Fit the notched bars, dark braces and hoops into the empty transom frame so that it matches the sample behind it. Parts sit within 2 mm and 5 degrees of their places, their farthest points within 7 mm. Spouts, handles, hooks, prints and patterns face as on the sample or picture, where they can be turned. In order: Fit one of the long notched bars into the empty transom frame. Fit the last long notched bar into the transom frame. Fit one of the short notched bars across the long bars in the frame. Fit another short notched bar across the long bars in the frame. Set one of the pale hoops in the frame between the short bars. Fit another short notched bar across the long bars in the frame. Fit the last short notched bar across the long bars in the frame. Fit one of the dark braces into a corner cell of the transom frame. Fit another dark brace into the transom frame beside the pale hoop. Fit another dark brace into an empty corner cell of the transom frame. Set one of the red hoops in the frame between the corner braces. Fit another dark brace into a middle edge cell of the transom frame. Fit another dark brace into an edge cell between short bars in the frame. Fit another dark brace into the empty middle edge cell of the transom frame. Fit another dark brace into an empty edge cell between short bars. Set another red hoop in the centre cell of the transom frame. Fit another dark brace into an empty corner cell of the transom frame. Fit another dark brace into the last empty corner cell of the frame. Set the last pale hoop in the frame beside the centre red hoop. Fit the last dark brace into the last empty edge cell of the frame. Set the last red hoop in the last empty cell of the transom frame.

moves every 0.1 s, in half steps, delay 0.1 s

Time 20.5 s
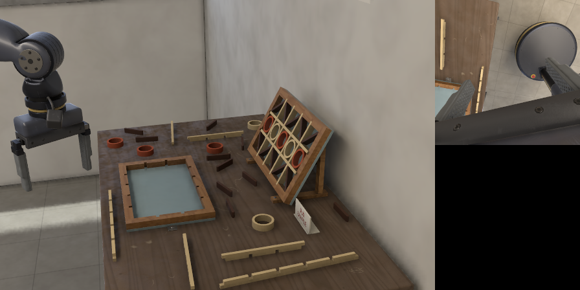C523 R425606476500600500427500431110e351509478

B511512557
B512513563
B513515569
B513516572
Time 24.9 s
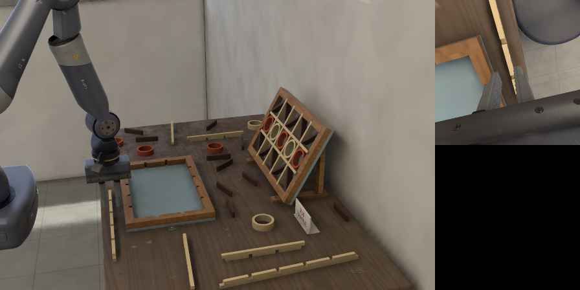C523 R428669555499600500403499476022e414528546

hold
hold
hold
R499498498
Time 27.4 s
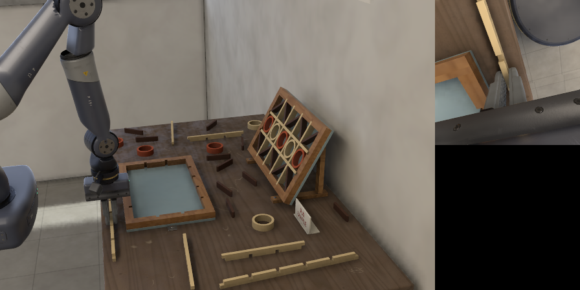C523 R428680553501600500402501478008e423537549

R499500498
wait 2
R499482498
R501464502
R512452521
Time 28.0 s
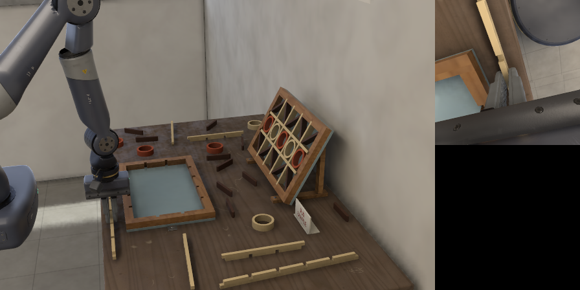C523 R428677553501600500402501478007e422536549

R525448545
R541458572
R553476591
R557490600
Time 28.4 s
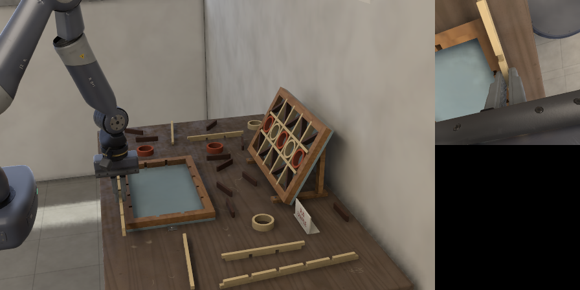C523 R435668565501600500402501478007e414529549

R554498597
R549502586502498499500
R541508570
R528512548
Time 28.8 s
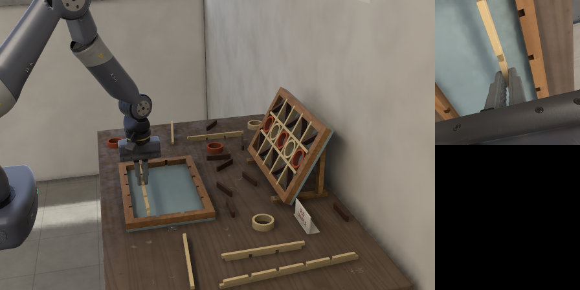C523 R446667586501600500403501477007e415535557

R516512529
R508508512
hold
hold
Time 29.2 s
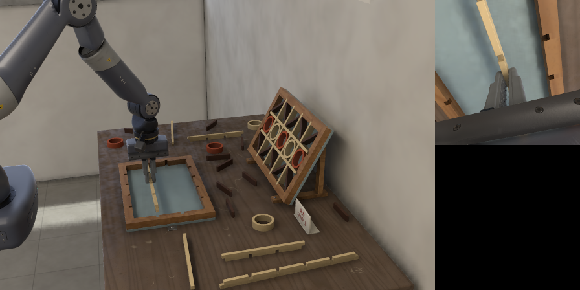C523 R449670592501600501403501477007e417540561

hold
R499508496501500502500
R499518496
R499518496
R499510498
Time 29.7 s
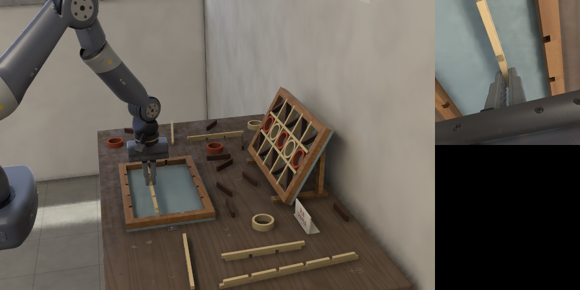C523 R449672592500600501403500477007e418541562

R499504498
hold
hold
R499506498
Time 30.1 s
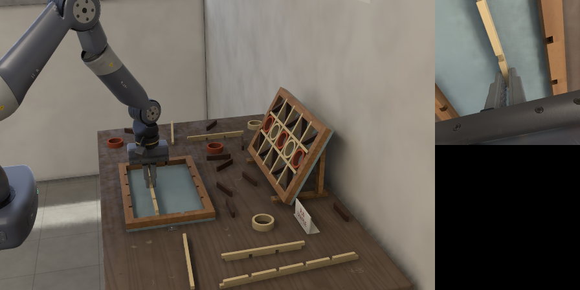C523 R449673592500600501403500477007e418542562

R499514498501500502500
R499516498
R499518496
hold
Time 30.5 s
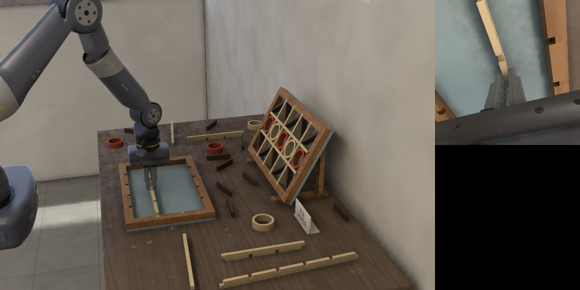C523 R449676592499600501403499477007e419544563

hold
hold
R499508498
R499514498
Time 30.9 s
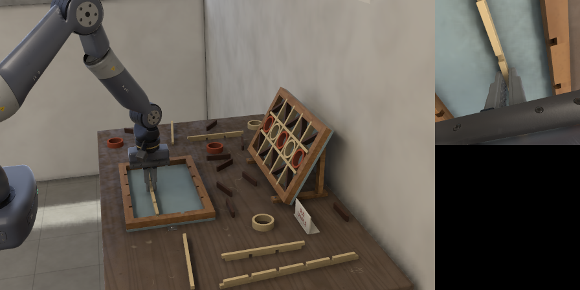C523 R449676592499600500403499477007e420545563

R499514498
R499512498
hold
hold
R499506496500502500513
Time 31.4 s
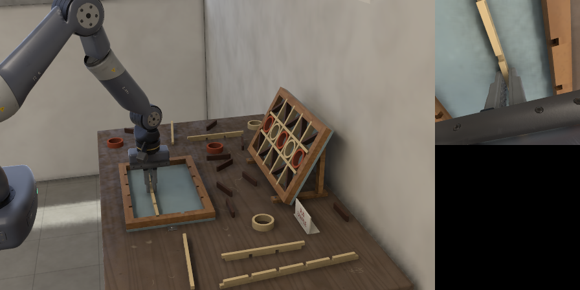C523 R449677592499600501403499477007e420546564

R499500496
hold
R499496498
hold
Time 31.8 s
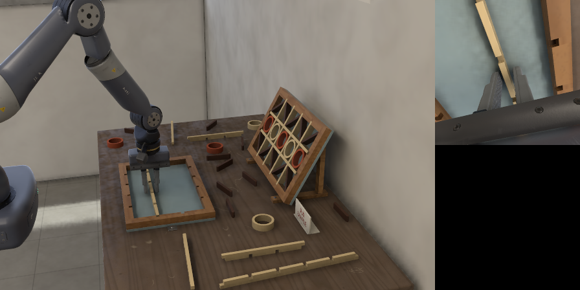C523 R449678592499600501402499478020e420546564

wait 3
R498486499
R499472498
R499460498
R499454498
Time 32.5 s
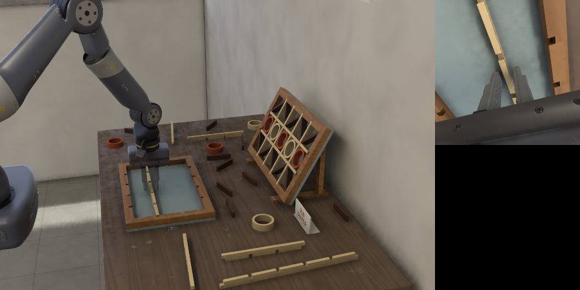C523 R449675592499600501402499478020e419543563

R499462498
R499472498
hold
hold
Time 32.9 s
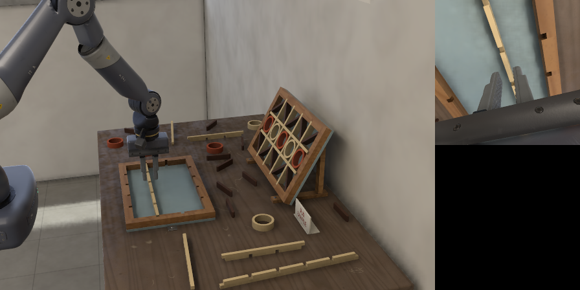C523 R449667592499600501402499478020e416538560

hold
R499498498
hold
B506504500
B517510501
B529517501
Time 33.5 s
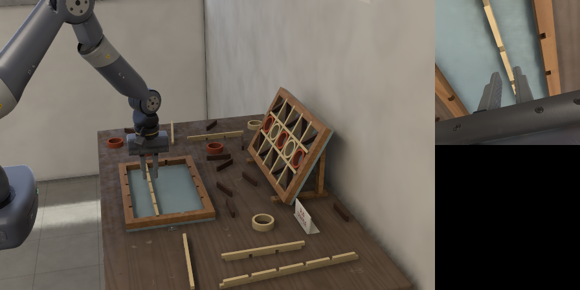C523 R449666592499600501402499478020e416538560

B539523501
B546527501
B551530502
B551530502
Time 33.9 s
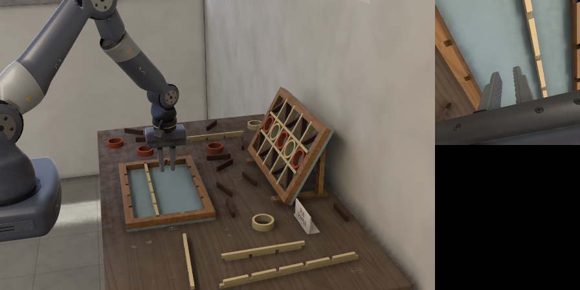C523 R463666605499600501403499478020e430538573

B550529502
B546527501
B540523501
B530518501
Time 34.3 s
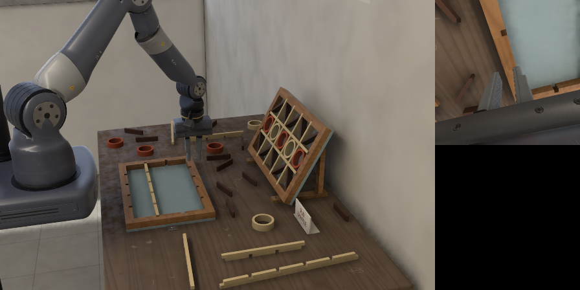C523 R481667623499600501403499477020e448538591

B518510501
hold
hold
hold
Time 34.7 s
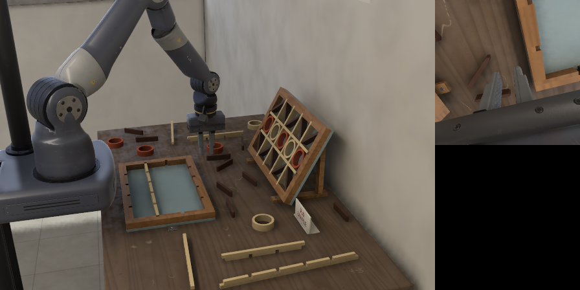C523 R489667630499600501403499477020e456537598

hold
hold
hold
R500498494500500500503
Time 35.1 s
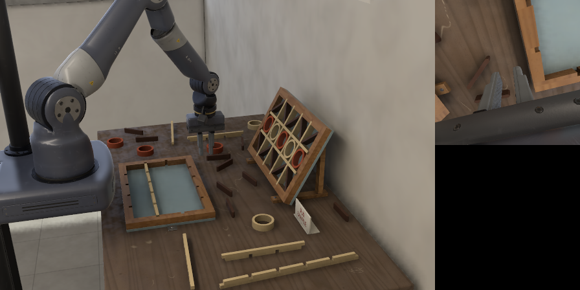C523 R488667630499600501403499477020e455538598

R507494475500506500500
R515492452500512500500
R525492426500518500500
R535494403500524500500
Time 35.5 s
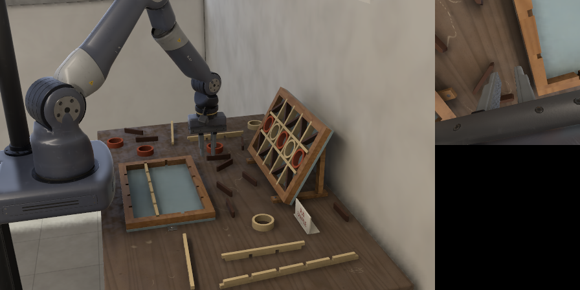C523 R490666625499600501402499481023e457536595

R539496389500530500500
R541498382500536500500
R541498380499538498500
R542498378499540498500
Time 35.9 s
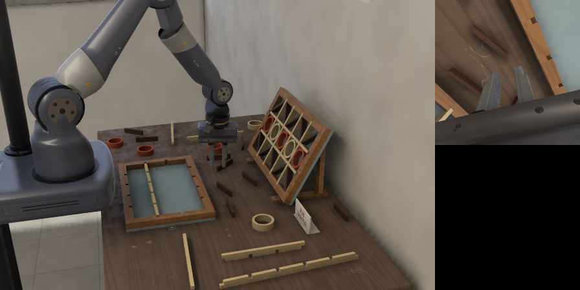C523 R499665602499600501400499503023e463534581

R541500382500540500500
R543500380498544501500
R541500382498544499500
R541500382499544498500
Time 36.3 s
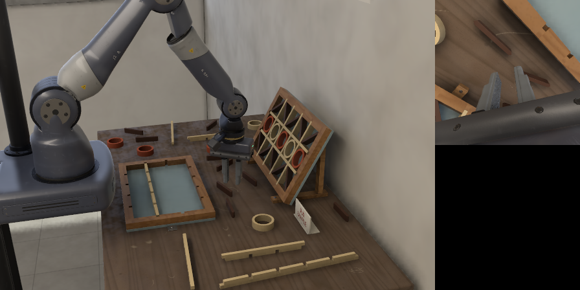C523 R509665576499600502406499535023e469534565

R541502382500544500500
R543502380498544501500
R541502382498542499500
R541500380498542499500
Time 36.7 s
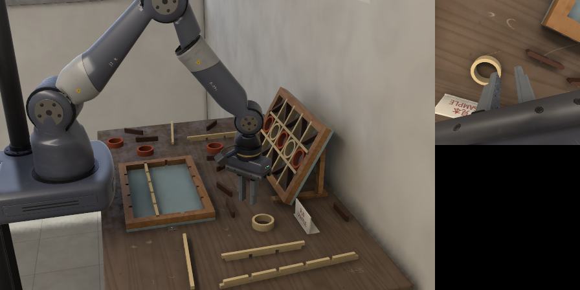C523 R519666551500600502423499563023e473537549

R541502380498542501500
R543502380498540501500
R541504382498536501500
R541506387499534498500
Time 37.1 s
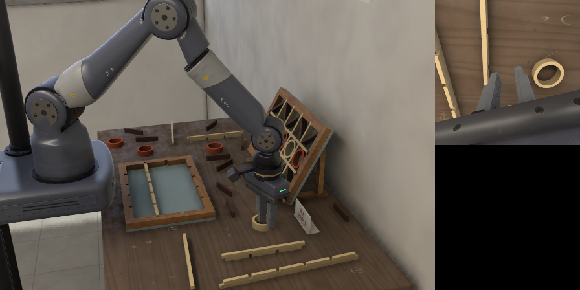C523 R529666524500600501447499585023e476543534

R534506401499528498500
R527506418498520501500
R520510445498514501500
R513510465499510498500
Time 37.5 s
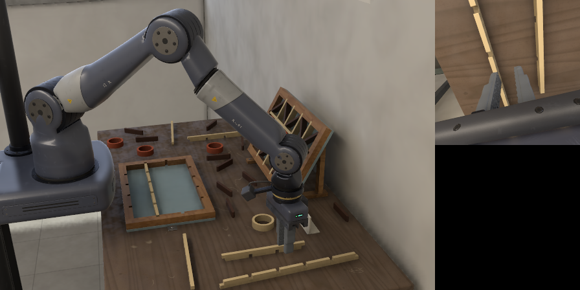C523 R537668502500600501466499594023e479552523

R506506484
hold
R498498501
hold
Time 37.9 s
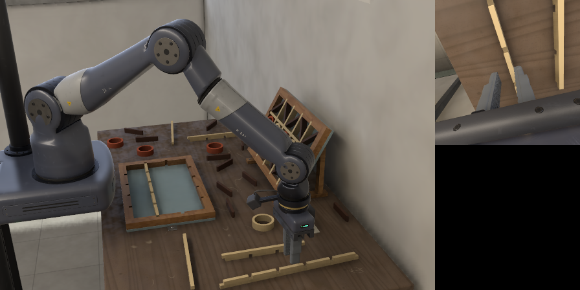C523 R539669497501600501470500595023e480556520

hold
hold
R497498503
hold
hold
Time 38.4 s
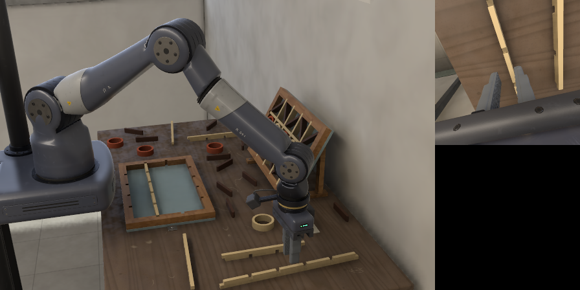C523 R539669498501600501470500595023e480555520

hold
R501518504498500501500
R502534508
R502540508
R499534504
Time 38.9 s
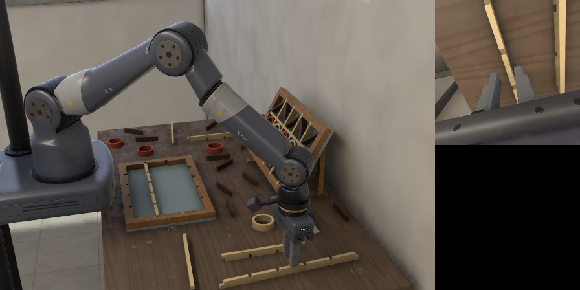C523 R539673499500600500470500595023e481558520

R498524501
R498512501500500500500
R498506501
hold
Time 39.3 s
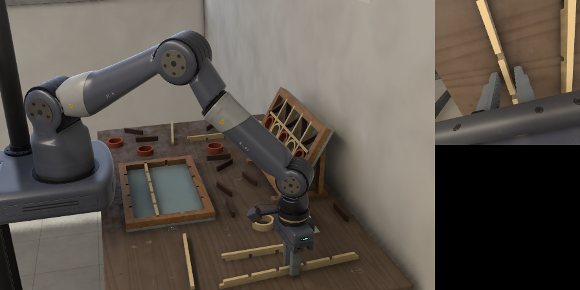C523 R539679499500600500470500595023e483562520

hold
hold
R498498501500500500477
hold
hold
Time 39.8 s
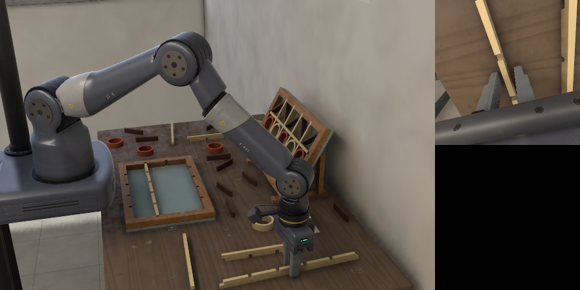C523 R539679499500600500470500595020e483562520

hold
hold
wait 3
R498482499
R496462501
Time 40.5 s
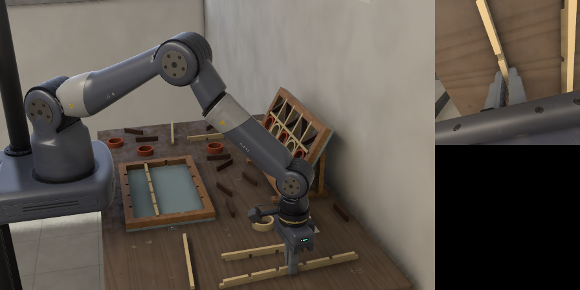C523 R540679499500600500470500595007e483562520

R487442514500494500500
R473430530500486500500
R448434552500478500500
R430452570500472500500
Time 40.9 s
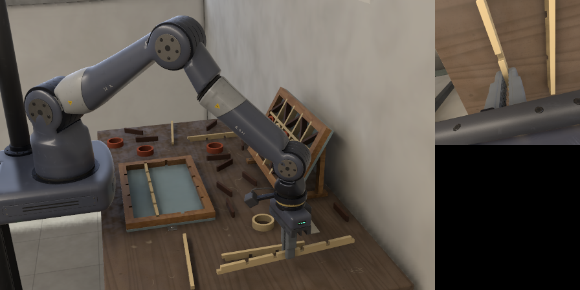C523 R537668502500600500465500594007e479552523

R432468569500472500500
R440478559501474502500
R442486558501472502500
R438486566500468500500
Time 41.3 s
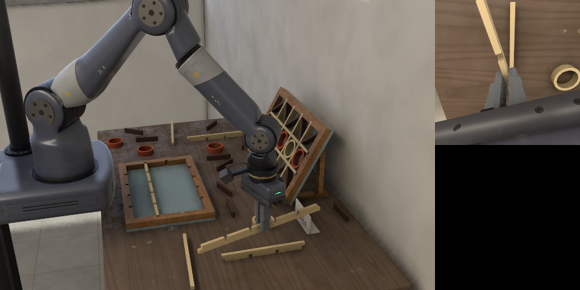C523 R523661516500600499447501585007e471537531

R430488574500462500500
R422488584502458499500
R421492589502456501500
R424494592501454502500
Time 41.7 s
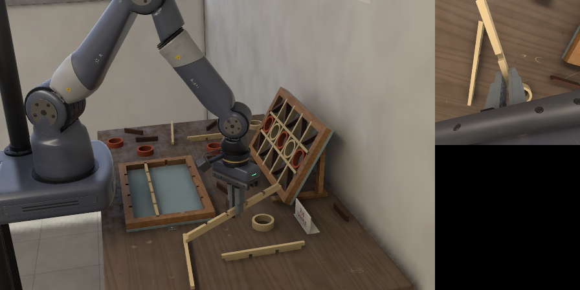C523 R507658532501600499425501566007e464528539

R425496596500454500500
R429498595502456499500
R432500598502454501500
R437504599501456502500
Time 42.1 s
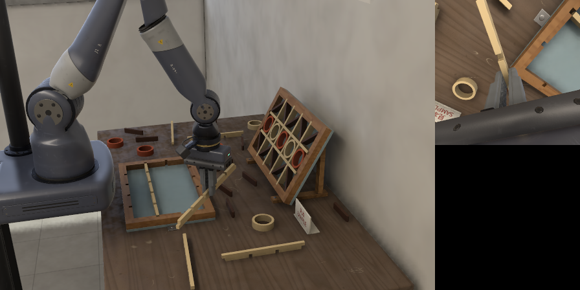C523 R491658553501600499407501537007e457522551

R440506602500458500500
R442510604502458499500
R444516603502462501500
R446522603501464502500
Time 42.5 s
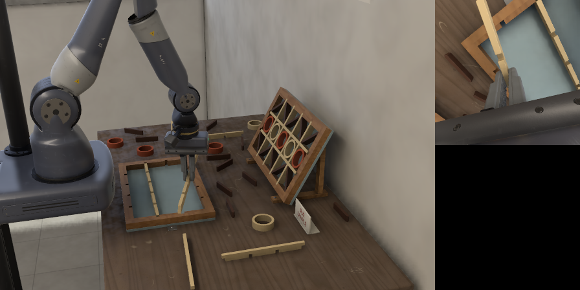C523 R477659574501600499400501504007e452520566

R454530588501470502500
R465536566502478499500
R477536542502486499500
R489530520502492499500
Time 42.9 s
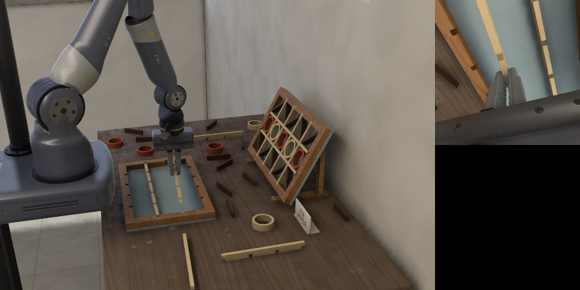C523 R466665593501600499402501481007e451525582

R498516507502496501500
hold
R499500498500500500500
hold
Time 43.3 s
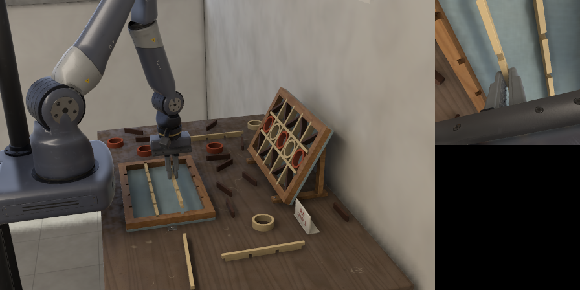C523 R465669596500600500403500477007e453528586

hold
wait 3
R501498498
hold
hold
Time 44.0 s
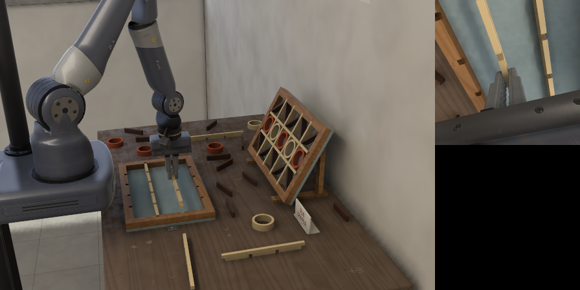C523 R465669596500600500403500477007e453528586

R499500498
hold
R499506498
R499518498
R501524498
R499518498
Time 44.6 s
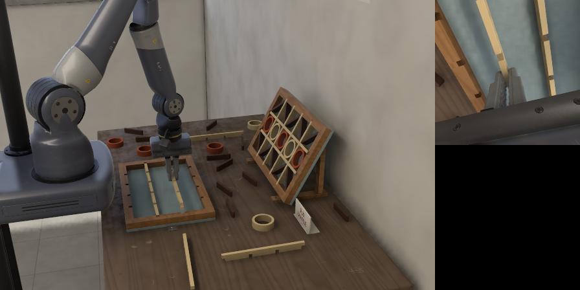C523 R465671596500600500403500477007e455530587

R499508498
hold
hold
R499508498
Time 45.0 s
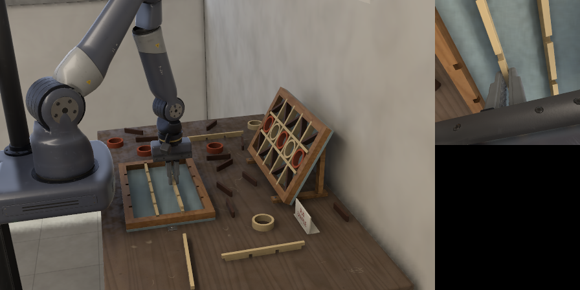C523 R465674595500600500403500477007e456532589

R499514498501500502500
R499516498
R499518496
hold
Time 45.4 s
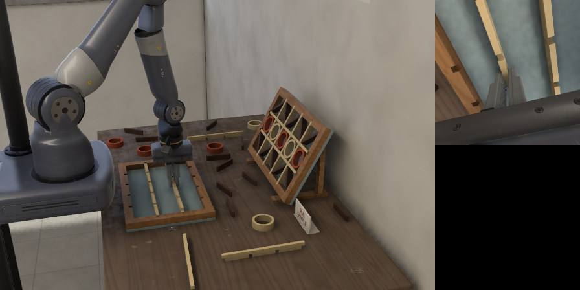C523 R465676595500600499403500477007e458534589

hold
hold
R499510498
R499514498
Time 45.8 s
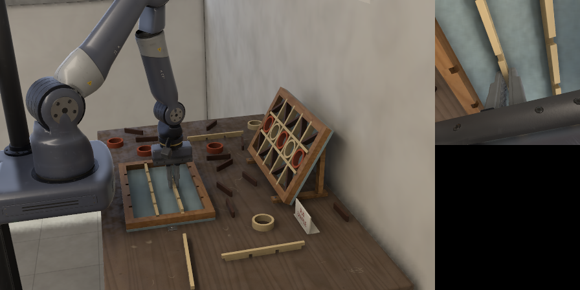C523 R465677596500600500403500477007e459535590

R499516496
R499514496
hold
hold
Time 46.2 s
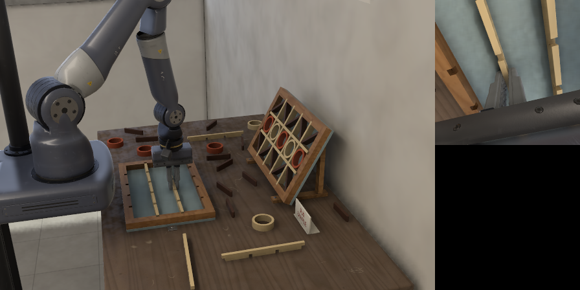C523 R465678596500600501403500477007e460536590

R499506496498500501513
R499502496
R499500498
hold
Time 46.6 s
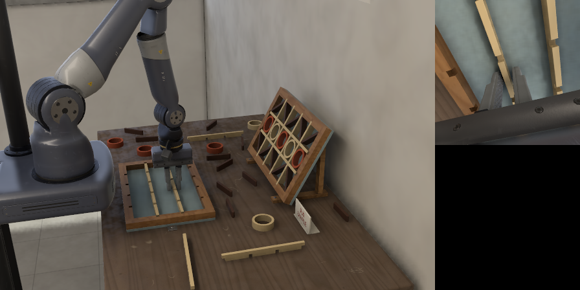C523 R465678595499600500403499477020e460536590

hold
hold
hold
hold
R499482498500500500503
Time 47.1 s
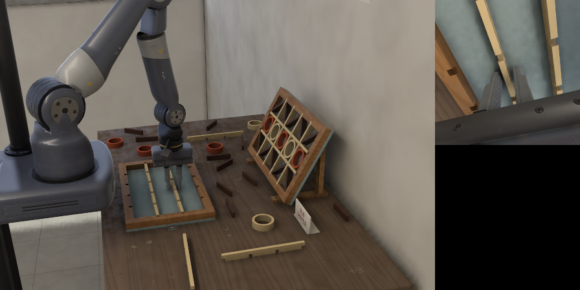C523 R465678595499600500403499477020e459536590

R500464494
R504454470
R510454439500502500500
R514468409
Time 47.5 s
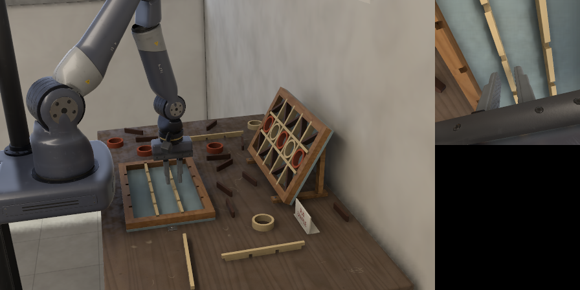C523 R466670591500600500403500477023e456530586

R518482389500502500500
R521490382500504500500
R521494378499504498500
R520498380499504498500
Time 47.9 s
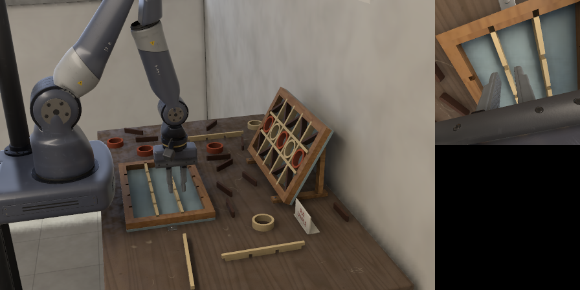C523 R471666568500600500402500480023e459525567

R522500379
R522502379500504500500
R521506382498504501500
R519508393498504499500
